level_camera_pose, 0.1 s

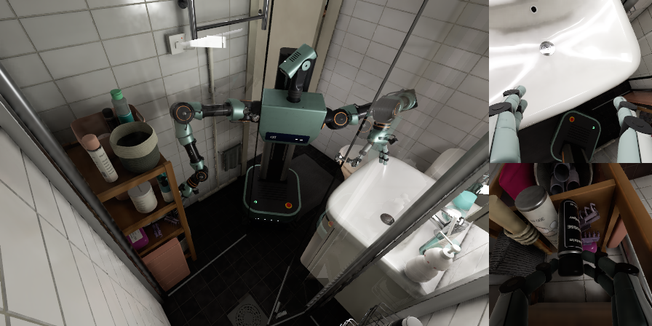R -334 1056 690, -67 65 -36, 47 -1 -88, 32, tips 0 -25 145, 12 24 146, -12 24 146. L 579 699 692, -3 92 -40, -96 -14 -25, 126, tips 0 75 145, 12 -74 147, -12 -74 147. Camera 1637, 3 73 69, 100 -5 0
R416764422433565464547499412032t500500500i500500500m500500500 L645675423497592460404486475126t500500500i500500500m500500500

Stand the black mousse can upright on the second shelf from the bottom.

R416764422433565464547499412017t500511497i500491498m500491498
